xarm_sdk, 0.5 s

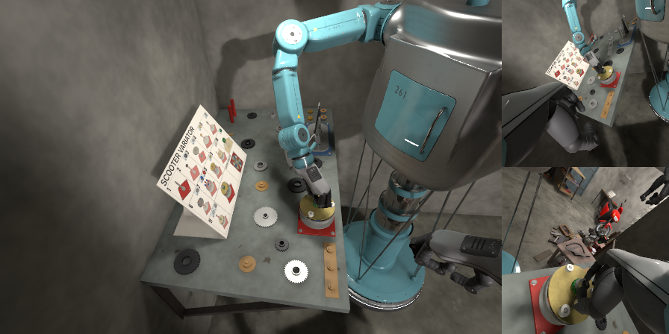R 394 9 101, 0 0 -100, -11 99 0, 7, tips 18 30 106, 18 61 108, 7 44 71. L 373 349 283, 0 0 -100, -42 91 0, 14, tips 17 -27 106, 17 -68 108, 6 -44 74. Base. Camera 692 438 757, -18 -71 -69, -93 35 -12
right.set_servo_cartesian([393.9, 9.1, 101.0, 180.0, -0.2, -173.9])
right.set_gripper_position(64)
right.move_thumb(17.9, 30.2, 106.3)
right.move_index(17.9, 61.1, 107.7)
right.move_middle(6.6, 43.7, 71.4)
left.set_servo_cartesian([373.0, 349.4, 283.4, 180.0, 0.2, -155.0])
left.set_gripper_position(127)
left.move_thumb(17.4, -26.6, 106.5)
left.move_index(17.1, -68.1, 107.6)
left.move_middle(6.2, -43.7, 74.0)
base.move(0.0, 0.0, 0.0)

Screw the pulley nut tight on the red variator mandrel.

right.set_servo_cartesian([393.9, 7.4, 101.9, 179.7, -0.2, -202.4])
right.set_gripper_position(0)
right.move_thumb(18.9, 39.0, 103.3)
right.move_index(20.1, 52.1, 103.7)
right.move_middle(6.6, 43.7, 66.6)
left.set_servo_cartesian([372.9, 350.1, 283.2, 180.0, 0.2, -155.0])
left.set_gripper_position(132)
left.move_thumb(16.7, -26.4, 106.6)
left.move_index(17.1, -67.9, 107.5)
left.move_middle(6.2, -43.9, 73.9)
base.move(0.0, 0.1, 0.0)
